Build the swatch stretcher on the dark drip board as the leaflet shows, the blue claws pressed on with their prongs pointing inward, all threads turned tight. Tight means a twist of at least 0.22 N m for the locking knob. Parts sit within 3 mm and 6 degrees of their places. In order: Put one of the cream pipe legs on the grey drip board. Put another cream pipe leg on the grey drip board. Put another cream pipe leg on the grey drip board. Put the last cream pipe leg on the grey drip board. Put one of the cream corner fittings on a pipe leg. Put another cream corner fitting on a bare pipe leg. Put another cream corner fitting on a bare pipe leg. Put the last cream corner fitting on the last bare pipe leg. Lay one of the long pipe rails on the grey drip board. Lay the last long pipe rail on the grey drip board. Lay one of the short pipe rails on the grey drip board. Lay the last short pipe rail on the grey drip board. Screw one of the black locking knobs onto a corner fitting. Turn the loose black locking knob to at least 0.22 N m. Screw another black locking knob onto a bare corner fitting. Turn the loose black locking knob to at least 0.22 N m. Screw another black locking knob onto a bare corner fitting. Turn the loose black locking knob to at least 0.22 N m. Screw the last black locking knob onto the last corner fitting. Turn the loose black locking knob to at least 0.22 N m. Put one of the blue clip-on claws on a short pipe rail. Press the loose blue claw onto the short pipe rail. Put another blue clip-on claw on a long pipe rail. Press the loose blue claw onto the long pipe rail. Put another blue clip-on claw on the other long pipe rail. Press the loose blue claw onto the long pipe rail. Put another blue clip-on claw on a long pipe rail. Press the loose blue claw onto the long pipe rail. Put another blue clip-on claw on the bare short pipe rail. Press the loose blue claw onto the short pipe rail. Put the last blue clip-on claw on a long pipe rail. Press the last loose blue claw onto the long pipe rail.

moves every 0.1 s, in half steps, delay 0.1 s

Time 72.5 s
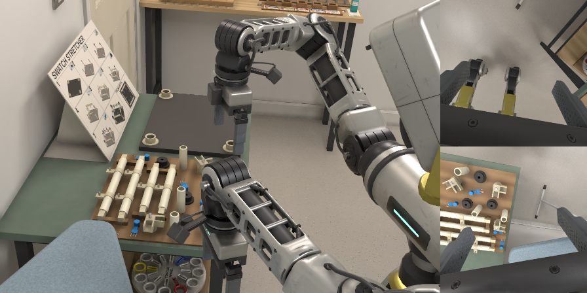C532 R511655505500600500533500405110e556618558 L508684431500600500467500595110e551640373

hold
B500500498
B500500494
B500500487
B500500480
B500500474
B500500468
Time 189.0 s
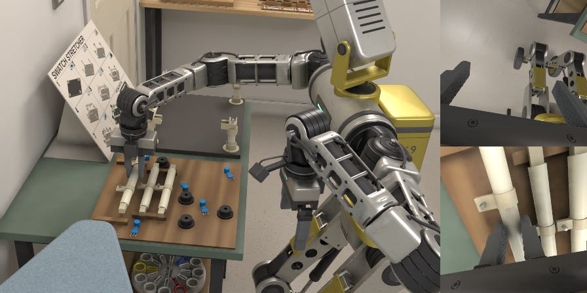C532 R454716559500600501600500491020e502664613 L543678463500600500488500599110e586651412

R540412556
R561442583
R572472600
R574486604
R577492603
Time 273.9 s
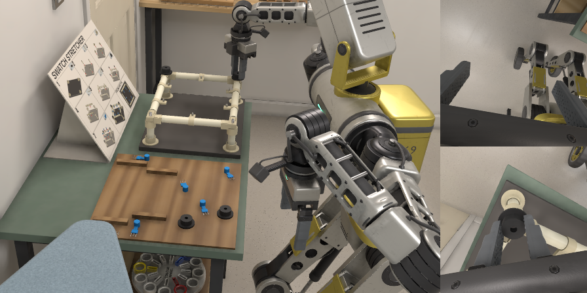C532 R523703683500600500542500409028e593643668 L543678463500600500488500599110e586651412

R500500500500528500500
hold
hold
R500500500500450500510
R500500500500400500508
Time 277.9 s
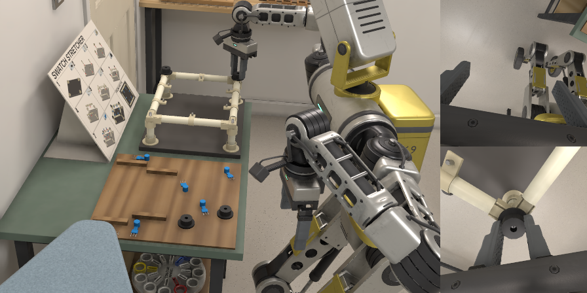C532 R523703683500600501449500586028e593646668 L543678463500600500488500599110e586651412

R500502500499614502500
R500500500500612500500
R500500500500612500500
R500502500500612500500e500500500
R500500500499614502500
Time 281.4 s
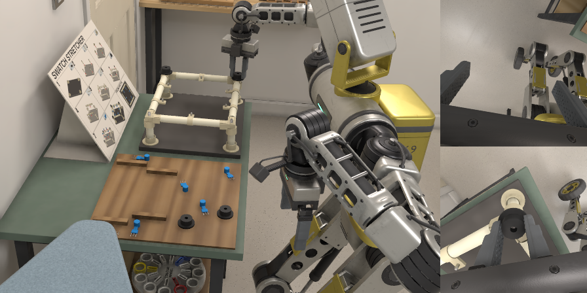C532 R523703683500600500593500463028e593644668 L543678463500600500488500599110e586651412

hold
hold
R500500500500504500515
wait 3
R500488500
R500468500
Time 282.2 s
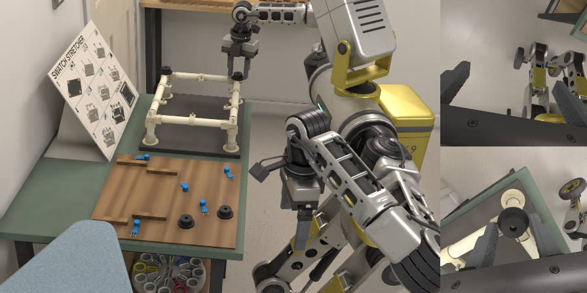C532 R523703683500600500592500462043e593644668 L543678463500600500488500599110e586651412

R494454475500494500500
R488456433500482500500e497502501
R480472400500470500500e488510504
R475494385500460500500
R475508382500452500500
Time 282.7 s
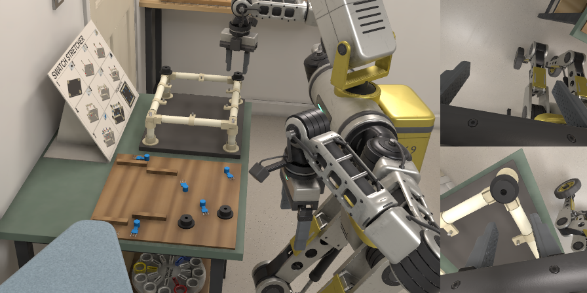C532 R519694667500600500597500477043e591645669 L543678463500600500488500599110e585651412

R476514381498444499500
R477514379498440499500
R475514378498436499500
R474514380500434500500
R476514381500430500500
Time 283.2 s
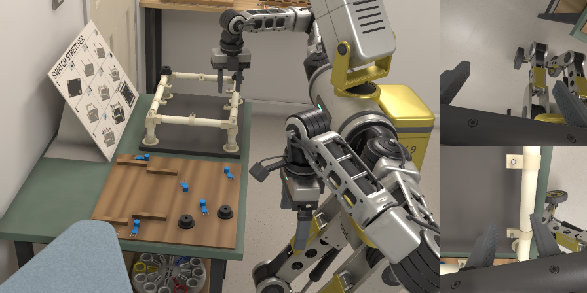C532 R513697635501600501595499531043e572650671 L543678463500600500488500599110e585651412

R476514381497428501500
R476514381497426501500
R477512379498424499500e370544456
R475512378500424500500
R474512380500424500500
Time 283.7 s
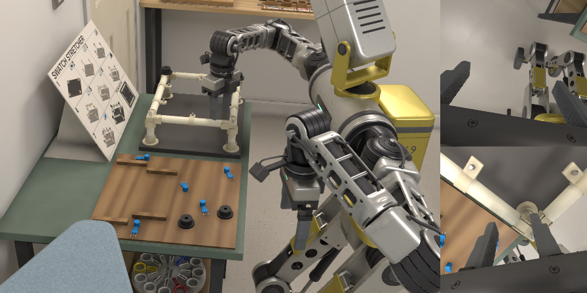C532 R506701600500600501548499588043e538662662 L543678463500600500488500599110e585651412

R475514378498424499500e389524418
R475514378497426501500e402508412
R475512378497428501500e413488410
R477512379500430500500e420486398
R476512381499434502500e433498392
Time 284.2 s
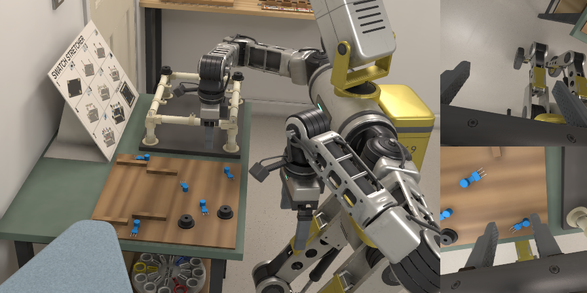C532 R500704571501600501488499599043e512664636 L543678463500600500488500599110e585651412

R474514380497438501500e446504390
R474514380498442499500
R475516378498446499500
R477520379497450501500
R477532393497460501500
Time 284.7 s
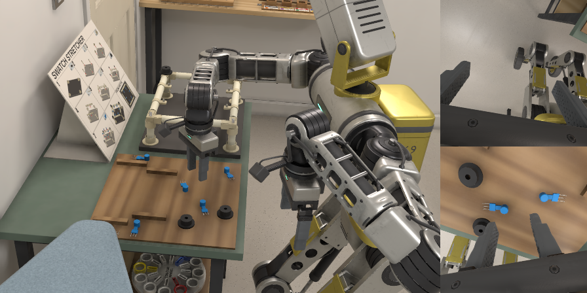C532 R493709535501600501434500575043e501664606 L543678463500600500488500599110e586651412

R483548418497472501500
R487556449497484501500
R492548479
R498532496
hold
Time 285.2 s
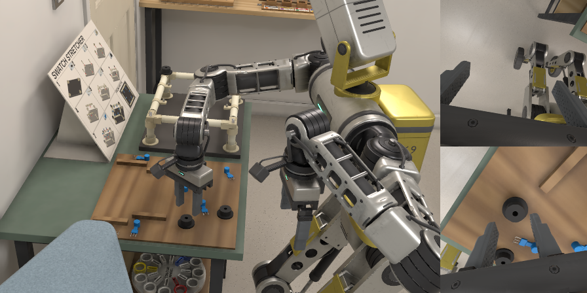C532 R490720523501600500424500565043e501669594 L543678463500600500488500599110e586651412

R499504502
hold
R500500500
R498508499
R496522500
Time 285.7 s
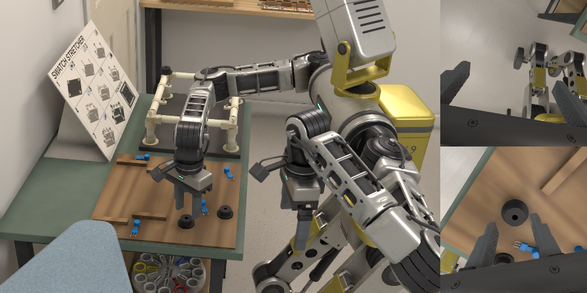C532 R490721523500600500424500565043e501669594 L543678463500600500488500599110e586651412

R494530501502500501500
R497530501
R500522500
R500512500
hold
